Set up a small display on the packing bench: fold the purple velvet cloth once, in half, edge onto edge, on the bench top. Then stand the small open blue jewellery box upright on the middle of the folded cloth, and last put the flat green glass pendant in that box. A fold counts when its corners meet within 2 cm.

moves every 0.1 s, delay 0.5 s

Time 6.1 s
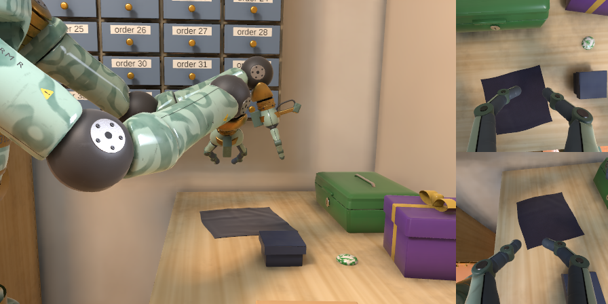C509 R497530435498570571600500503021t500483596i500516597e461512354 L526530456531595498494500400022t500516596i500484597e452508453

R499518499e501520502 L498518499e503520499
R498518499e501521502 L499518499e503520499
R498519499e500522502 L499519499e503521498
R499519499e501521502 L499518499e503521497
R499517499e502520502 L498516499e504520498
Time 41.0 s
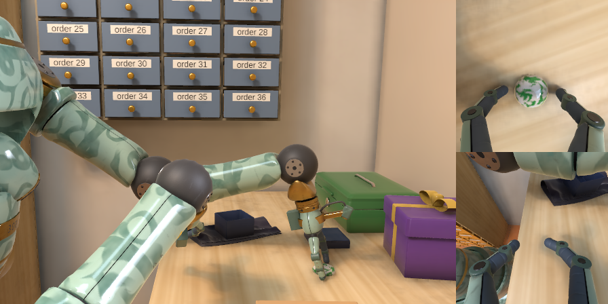C509 R479552398485563576598500519026t500482596i500518597e450552321 L538567405528596490466500406050t500531596i500470597e465536424

Lt500495500i500505500
Lt500495500i500505500
Lt500495500i500505500
Lt500498500i500503500
Lt500494498i500510498
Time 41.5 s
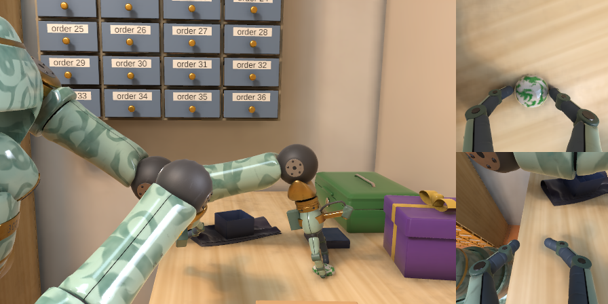C509 R479552398485563576598500519026t500482596i500518597e450552321 L538567405528596490466500406036t500523596i500476597e465536424

Lt500489496i500516495
Lt500488496i500518495
Lt500488496i500518494
Li500518495
Lt500492498i500513497
Lt500495499i500508499
L498497501
L496486504
L493473507500500498500i500509498
L488466512499500497500
L482466519498500496500e493505521
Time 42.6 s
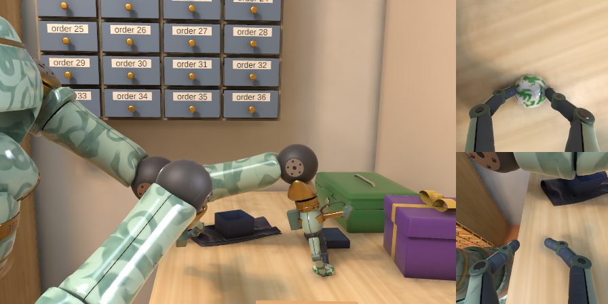C509 R479552398485563576598500519026t500482596i500518597e450552321 L538567405528596490466500406029t500519596i500479596e465536424

L474477527498500494500
L468489534498500493500
L465496537497500493500
L465499538497501493500
L465500538497501493500
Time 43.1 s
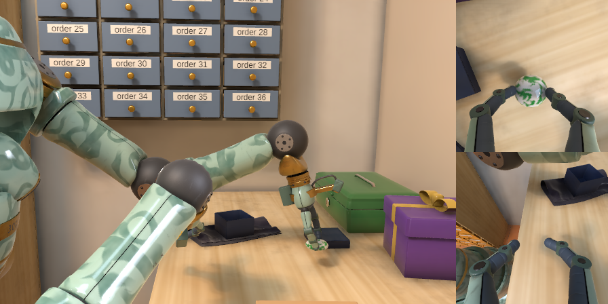C509 R479552398485563576598500519026t500482596i500518597e450552321 L534555409531595489466500406029t500519596i500479597e464537428

L465500537497500493500
L467501536498500493500
L469501534498500493500
L474500527498500495500
L482499519499500496500
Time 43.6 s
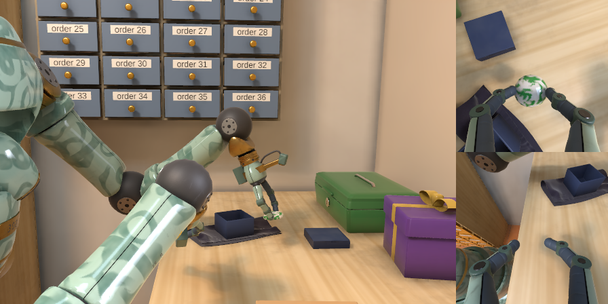C509 R478552398485563576598500519026t500482596i500518597e450552321 L517551429543589484465500406029t500519596i500479597e449547444

L491499509
hold
hold
L499499499
hold
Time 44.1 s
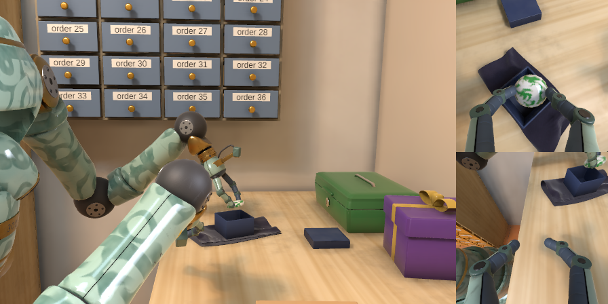C509 R478552398485563576598500519026t500482596i500518597e450552321 L500551447554582481465500406029t500519596i500479597e426553455

L499500499
L499500498
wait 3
L501508499
L503518498500501500500
L504518498
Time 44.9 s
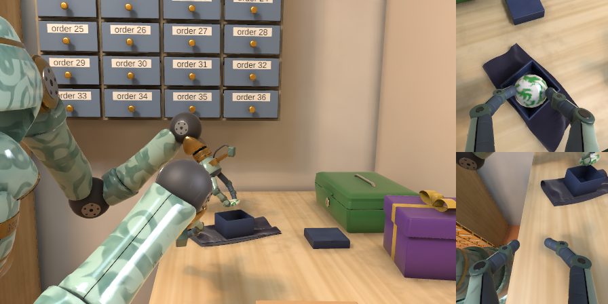C509 R479552398485563576598500519026t500482596i500518597e450552321 L500552448554582481466500406029t500519596i500479597e425553455

L504514498
L505511497
L505509497
L502505498
hold
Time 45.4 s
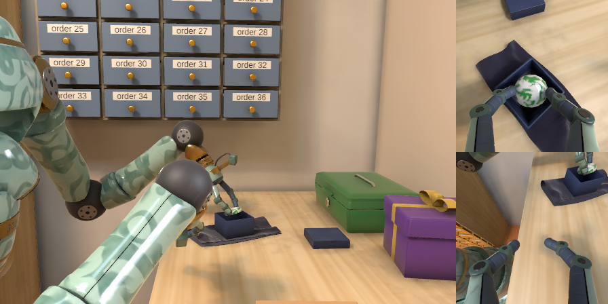C509 R479552398485563576598500519026t500482596i500518597e450552321 L501557447553582480465500406029t500519596i500479597e424554454

hold
hold
Lt500497499i500504499
Lt500501500i500501500
Lt500502500i500498500
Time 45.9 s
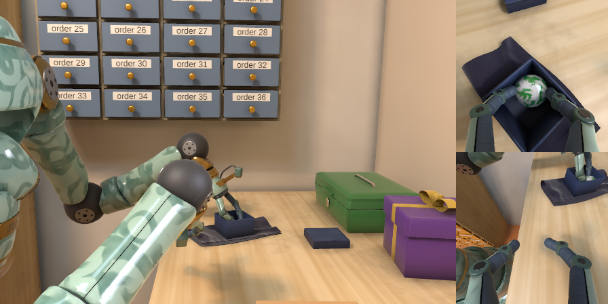C509 R479552398485563576598500519026t500482596i500518597e450552321 L503562446553582480465500406029t500519596i500479597e424555453

Lt500502500i500498500
Li500498500
Li500498500
L498496500t500502500
L494490501i500498500
L493484501t500502500i500499500
L496481499i500501500
L502480491i500501500
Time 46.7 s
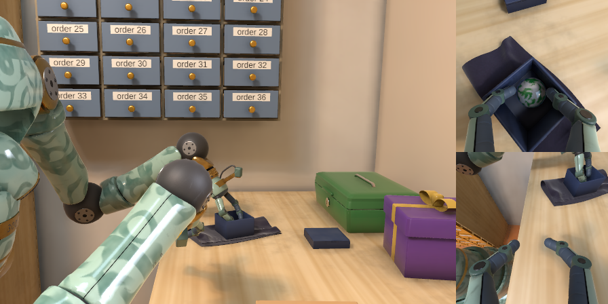C509 R479552398485563576598500519026t500482596i500518597e450552321 L503562446554582480465500406032t500521596i500478597e424555453

L509480478
L513480469
L515481466
L513483469
L510487476
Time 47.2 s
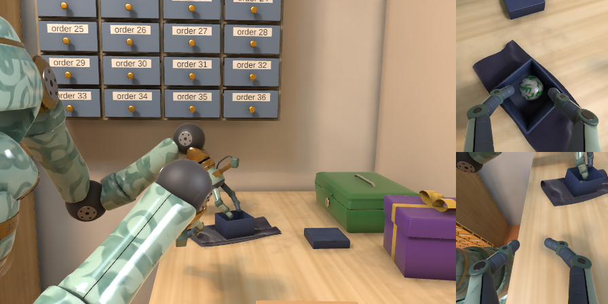C509 R478552398485563576598500519026t500482596i500518597e450552321 L501556447554582480465500406036t500523596i500476597e425554454

L506492485
L502496493
hold
L498499500
hold
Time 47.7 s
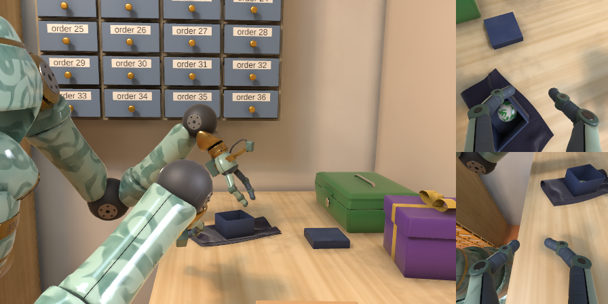C509 R479552398485563576598500519026t500482596i500518597e450552321 L508546432554582480465500406035t500523596i500477597e438552449

hold
hold
hold
hold
hold
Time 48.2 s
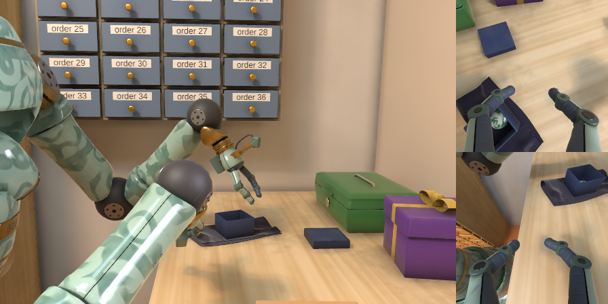C509 R479552398485563576598500519026t500482596i500518597e450552321 L510544428554582480465500406035t500523596i500477597e442551446

hold
hold
hold
hold
hold
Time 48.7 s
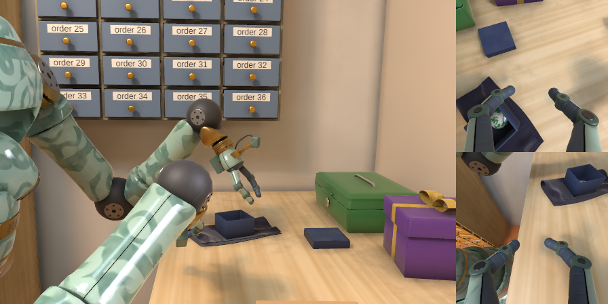C509 R479552398485563576598500519026t500482596i500518597e450552321 L510544428554582480465500406035t500523596i500477597e441551447

hold
hold
hold
hold
hold
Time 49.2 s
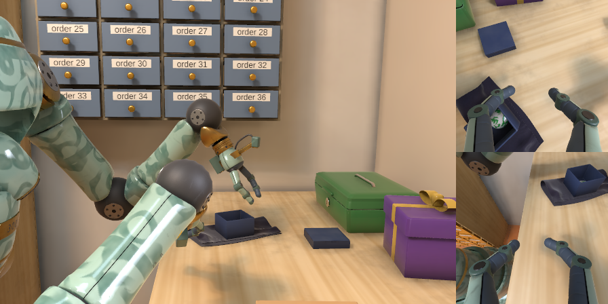C509 R479552398485563576598500519026t500482596i500518597e450552321 L510544428554582480465500406035t500523596i500477597e441551447

done
